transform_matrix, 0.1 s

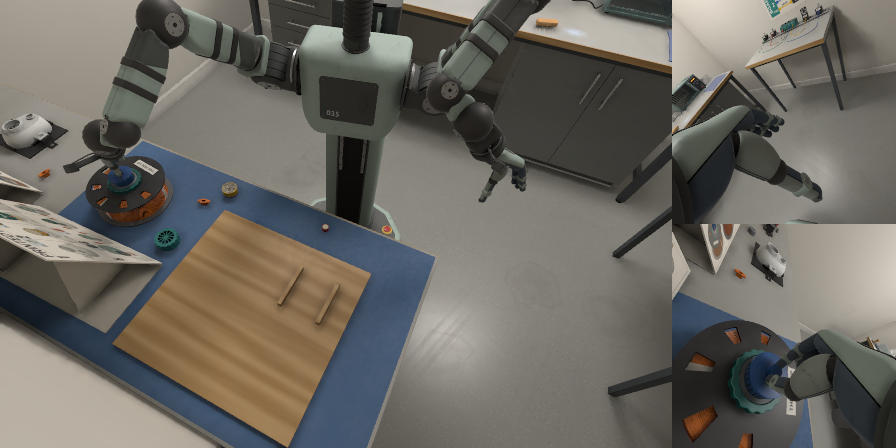R 377 -551 935, 4 -5 -100, -71 -71 1, 4, tips 13 29 104, 13 53 105, 5 38 52, -8 36 47. L 330 378 1041, 25 16 -96, 54 -84 0, 81, tips 13 10 103, 18 -89 104, 3 -89 105, -11 -90 102. Base. Camera 900 116 1631, -57 -10 -82, -20 98 2
right matrix: 0.707 -0.707 0.038 0.377 -0.705 -0.708 -0.049 -0.551 0.061 0.007 -0.998 0.935; gripper: 0.004; thumb: 0.013 0.029 0.104; index: 0.013 0.053 0.105; middle: 0.005 0.038 0.052; ring: -0.008 0.036 0.047
left matrix: 0.805 0.539 0.248 0.330 0.514 -0.842 0.161 0.378 0.295 -0.002 -0.955 1.041; gripper: 0.081; thumb: 0.013 0.010 0.103; index: 0.018 -0.089 0.104; middle: 0.003 -0.089 0.105; ring: -0.011 -0.090 0.102
base: 0.000 0.000 0.000

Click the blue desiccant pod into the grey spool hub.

right matrix: 0.708 -0.706 -0.002 0.378 -0.706 -0.708 0.000 -0.551 -0.001 0.001 -1.000 0.928; gripper: 0.000; thumb: 0.015 0.049 0.096; index: 0.016 0.033 0.096
left matrix: 0.805 0.539 0.248 0.330 0.515 -0.842 0.160 0.378 0.295 -0.001 -0.955 1.041
